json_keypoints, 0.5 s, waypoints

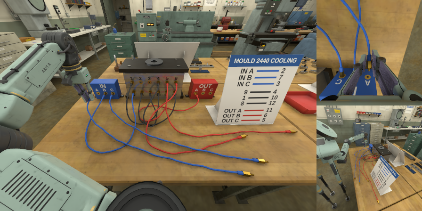R 751 217 76, 0 0 -100, 20 98 0, 14. Base. Head -14 41. Camera 237 -21 405, 73 -19 -66, -25 -97 0
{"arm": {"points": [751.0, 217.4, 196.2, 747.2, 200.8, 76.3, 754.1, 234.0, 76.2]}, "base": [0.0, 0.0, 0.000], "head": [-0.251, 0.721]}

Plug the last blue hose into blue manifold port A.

{"arm": {"points": [779.1, 207.5, 179.4, 777.0, 197.5, 59.5, 782.1, 217.1, 59.4]}, "base": [-0.1, 0.0, 0.000], "head": [-0.252, 0.718]}
